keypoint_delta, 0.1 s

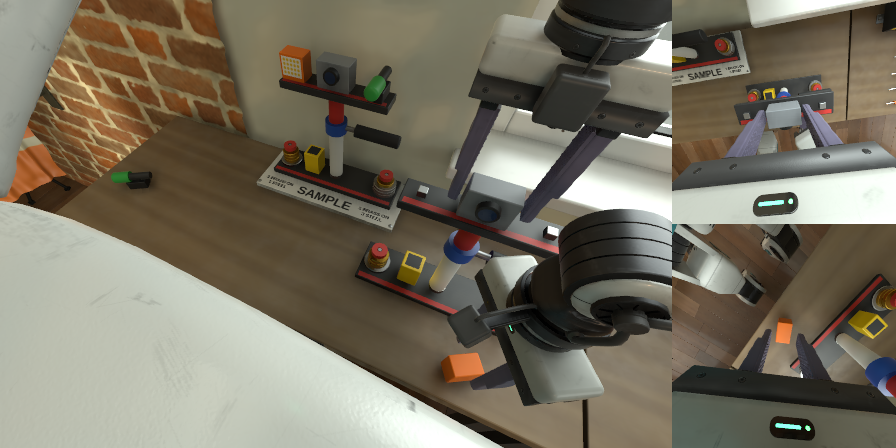R 186 438 95, 0 100 0, -8 0 100, 47. L 177 262 229, 0 100 0, 91 0 -42, 69. Base. Head 28 54. Camera 514, 0 81 59, 100 0 0

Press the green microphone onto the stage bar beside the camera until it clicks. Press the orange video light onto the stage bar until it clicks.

R500500500 L499479500500500500500500500 B500500500
